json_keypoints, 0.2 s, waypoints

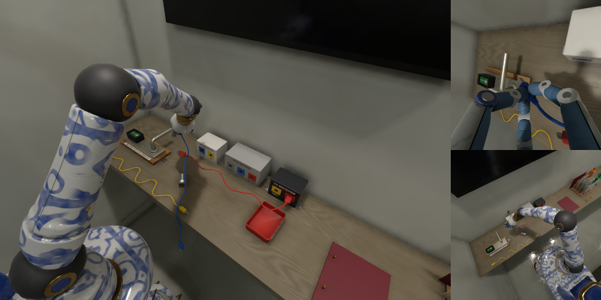R 595 242 177, 27 57 -77, -32 -71 -63, 5, tips 0 -5 142, 13 5 145, -12 4 146. Base. Camera 127 -352 705, 61 46 -65, 62 -79 2
{"arm": {"points": [562.7, 173.1, 269.8, 598.5, 250.9, 184.8, 590.6, 233.2, 168.9], "thumb": [0.0, -4.7, 142.2], "index": [13.3, 4.7, 145.4], "middle": [-12.2, 3.8, 145.7]}, "base": [0.0, 0.0, 0.000]}

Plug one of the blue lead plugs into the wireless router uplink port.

{"arm": {"points": [568.5, 192.7, 309.9, 600.1, 274.1, 226.5, 592.6, 254.2, 208.8], "thumb": [0.0, -0.7, 140.2], "index": [-16.6, -4.3, 125.4], "middle": [17.8, -4.2, 124.7]}, "base": [-0.2, 0.1, 0.000]}
